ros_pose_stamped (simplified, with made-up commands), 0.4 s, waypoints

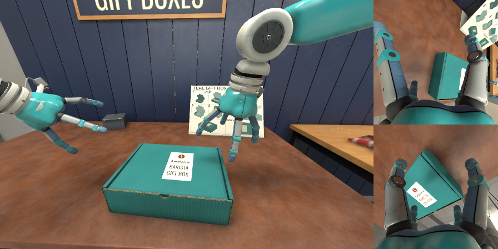R 464 -105 179, 21 9 -97, -97 11 -20, 126, tips 0 -72 123, 73 0 123, 0 73 123, -73 0 123. L 499 287 193, 66 -34 -67, 60 -29 74, 126, tips 0 72 123, 95 0 110, 0 -73 123, -94 0 110. Base. Head 0 22. Camera 169 0 331, 93 0 -37, 0 -100 0
right_pose: {position: {x: 0.4636, y: -0.1050, z: 0.1790}, orientation: {x: -0.667, y: 0.736, z: -0.037, w: 0.106}}
right_gripper: {position: 0.1261}
right_thumb: {thumb_x: 0.0000, thumb_y: -0.0724, thumb_z: 0.1233}
right_index: {index_x: 0.0730, index_y: 0.0000, index_z: 0.1226}
right_middle: {middle_x: 0.0000, middle_y: 0.0728, middle_z: 0.1231}
right_ring: {ring_x: -0.0730, ring_y: 0.0000, ring_z: 0.1227}
left_pose: {position: {x: 0.4990, y: 0.2874, z: 0.1930}, orientation: {x: 0.776, y: 0.481, z: 0.208, w: 0.350}}
left_gripper: {position: 0.1261}
left_thumb: {thumb_x: 0.0000, thumb_y: 0.0722, thumb_z: 0.1229}
left_index: {index_x: 0.0951, index_y: 0.0000, index_z: 0.1096}
left_middle: {middle_x: 0.0000, middle_y: -0.0730, middle_z: 0.1233}
left_ring: {ring_x: -0.0941, ring_y: 0.0000, ring_z: 0.1104}
base: {forward: 0.0000, left: 0.0000, turn_left: 0.000}
head: {pan: 0.001, tilt: 0.383}

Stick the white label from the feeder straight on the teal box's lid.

right_pose: {position: {x: 0.4567, y: -0.1533, z: 0.1880}, orientation: {x: -0.679, y: 0.719, z: -0.041, w: 0.144}}
right_thumb: {thumb_x: 0.0000, thumb_y: -0.0737, thumb_z: 0.1233}
right_index: {index_x: 0.0729, index_y: 0.0000, index_z: 0.1227}
right_middle: {middle_x: 0.0000, middle_y: 0.0727, middle_z: 0.1232}
right_ring: {ring_x: -0.0729, ring_y: 0.0000, ring_z: 0.1228}
left_pose: {position: {x: 0.4987, y: 0.2903, z: 0.1959}, orientation: {x: 0.776, y: 0.481, z: 0.209, w: 0.350}}
left_index: {index_x: 0.0968, index_y: 0.0000, index_z: 0.1079}
left_middle: {middle_x: 0.0000, middle_y: -0.0729, middle_z: 0.1234}
left_ring: {ring_x: -0.0967, ring_y: 0.0000, ring_z: 0.1080}
base: {forward: -0.0009, left: 0.0001, turn_left: -0.001}
